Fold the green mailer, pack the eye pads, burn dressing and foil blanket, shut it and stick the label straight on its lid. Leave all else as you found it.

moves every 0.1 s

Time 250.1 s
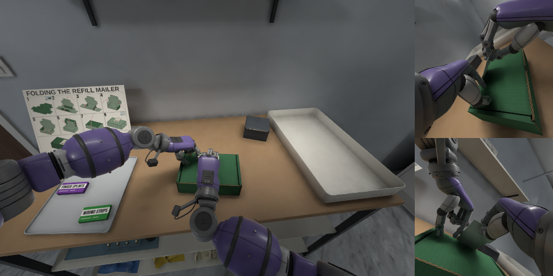C542 R500611341508550586505413550000t516544622i521555626m504555625r488551621e563606254 L484624351523597512414526456013t515473625i515434625m506457574r490460566e408565281 E500542

R500494502
R500495502e502498504
R500495501
R501495501
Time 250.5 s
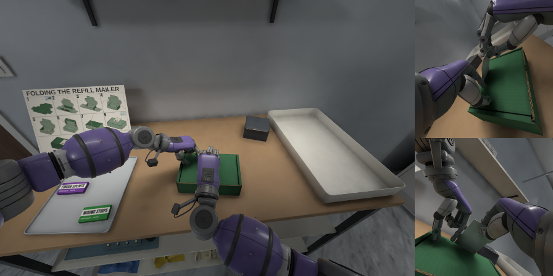C542 R500608341508550586505413550000t516544622i521555626m504555625r488551621e563605255 L484624351523597512414526456013t515473625i515434625m506457574r490460566e408565281 E500542

R503495501500499500500 Lt497508500
R504495501500497500500
R504496500500496500500 Lt497509500
R503496500500497500500
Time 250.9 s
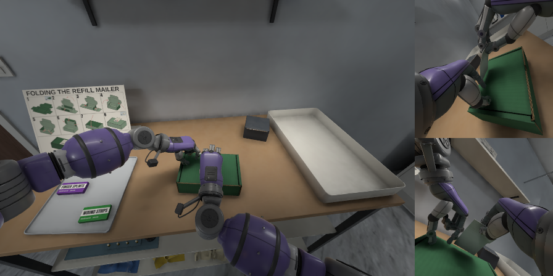C542 R501606341506550587503413550000t516544622i521555626m504555625r488551621e566605255 L484624351523597512414526456013t515474624i515434625m506457574r490460566e408565281 E500542

R502498500
Lt497508502
hold
hold
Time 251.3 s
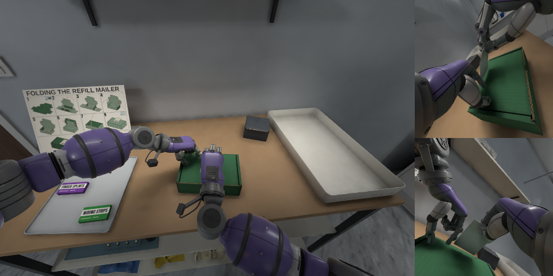C542 R501606341505550587502413550000t516544622i521555626m504555625r488551621e568604255 L484624351523597512414526456014t515474624i515434625m506457574r490460566e408565281 E500542

R499507501
R498512501500501500500
R498515498
R498513495500501500500
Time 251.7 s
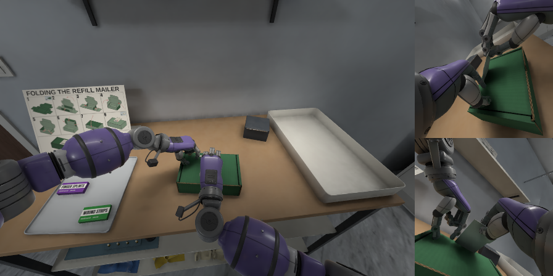C542 R501610340505550587503413549000t516544622i521555626m504555625r488551621e566605254 L484624351523597512414526456014t515474624i515434625m506457574r490460566e408565281 E500542

R499513493
R499512493
R500513493
R499513493
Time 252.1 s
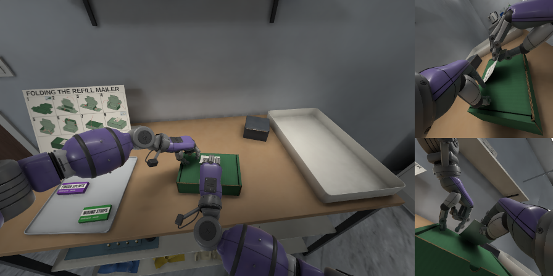C542 R501615337506549587503413549000t516544622i521555626m504555625r488551621e566606251 L484624351523597512414526456014t515474624i515434625m506457574r490460566e408565281 E500542

R499514494
R499513495
R500513496
R500513497
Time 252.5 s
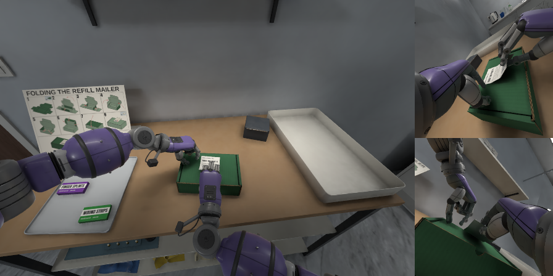C542 R501620335506550587503413549000t516544622i521555626m504555625r488551621e565607249 L484624351523597512414526456014t515474624i515434625m506457574r490460566e408565281 E500542

R500513497e499500500 Lt497509502
R500512498e499500501
R500508499 Lt497508502
hold
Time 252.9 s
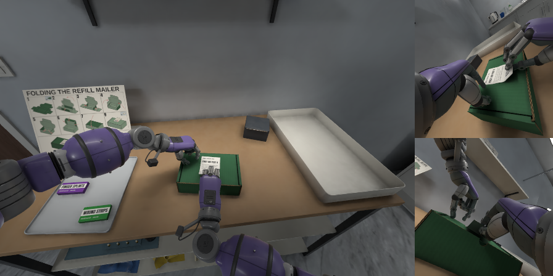C542 R500624333506549587503413549000t516544622i521555626m504555625r488552622e565607249 L484624351523597512414526456013t515474625i515434625m506457574r490460566e408565281 E500542

Rt499512495m500496499r500497499
hold
L500509499
L499506496
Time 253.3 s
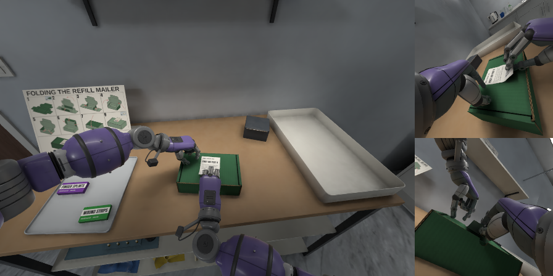C542 R500624333506549587503413549000t516544622i521555626m504555625r487552622e565607249 L484624351523597512414526456013t515473625i515434625m506457574r490460566e408565281 E500542

L500503493t497509500
Ri499493497r501496498 L503495493
L508488496500500500500
L523487505t502502500
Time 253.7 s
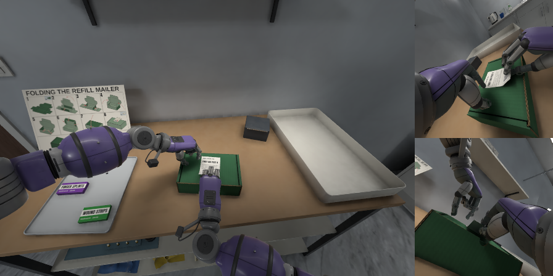C542 R500624333506550587503413550000t515544622i521555625m504555625r487552622e565607248 L486622349523597512414526456021t512481625i515434625m506457574r490460566e406563281 E500542

L537493512t503494499
L545498516t503493499
L544499517t502494499
L532507512t501497500e530502515
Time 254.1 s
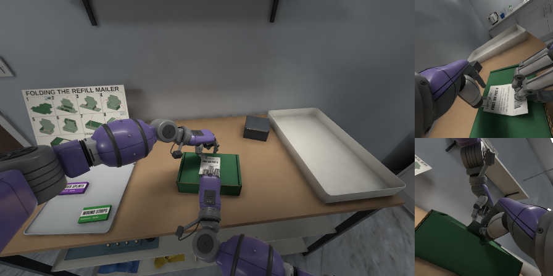C542 R500624333506550587503413549000t515544622i521555625m504555625r487552621e565607248 L504620355523597511414526456015t515475624i515434625m506457574r490460566e419563289 E500542

L518514506
L506516502
L502511501
hold
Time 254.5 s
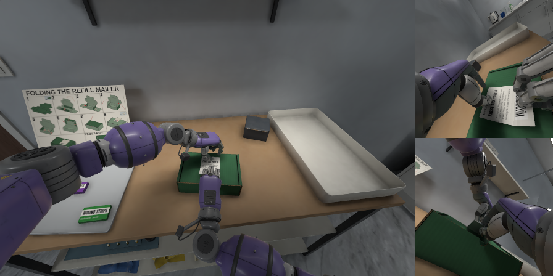C542 R501624333506549587503413549000t515544622i521555625m504555625r487552621e565607249 L507624357523597512414526456013t516473624i515434625m506457574r490460566e425565291 E500542

L500504499
L500500497t498501500
L500496493
L499496485
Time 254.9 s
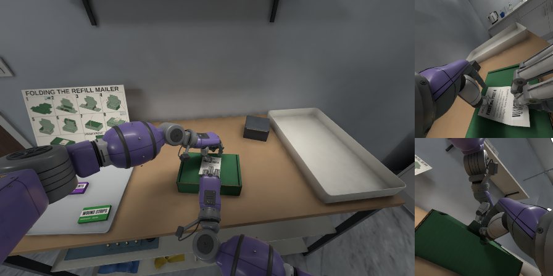C542 R500624333506550587503413550000t515544622i521555625m504554625r488551621e565607248 L507623355523597511414526456014t515474624i515434625m506457574r490460566e423564290 E500542

L498498479
L499504484
L500508494
L500511499
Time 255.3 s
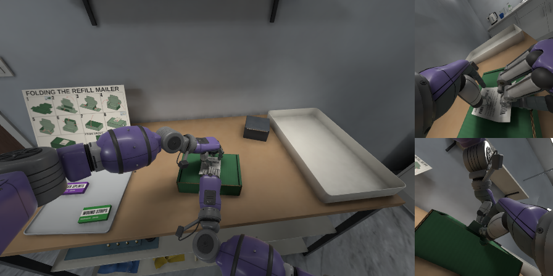C542 R500624333506550587503413550000t515544623i521555625m504554625r487552621e565607248 L507624350523597512414526456013t515473624i515434625m506457574r490460566e420564289 E500542

Ri500494498 L500512500
Lt500501501
L501510499
Lt500504501
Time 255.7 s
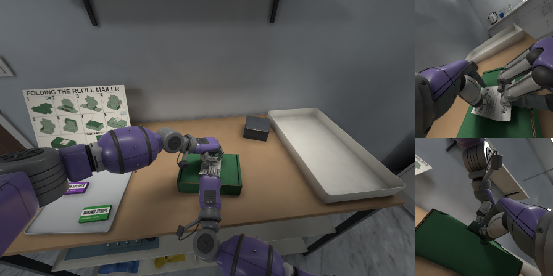C542 R501624334506550587503413550000t515544623i521554625m504554625r487552621e565607249 L506624350523597512414526456011t515471624i515434625m506457574r490460566e420564289 E500542

Lt500504501
Rt500509496i500496499m500498499 Lt500505502
R500499501t500503499i500499500m500499500r500499500 L501510499
R500498501t500499500i500501500m500501500r500501500 Lt500505502
R500497501t500499500r500502500 Lt500506502
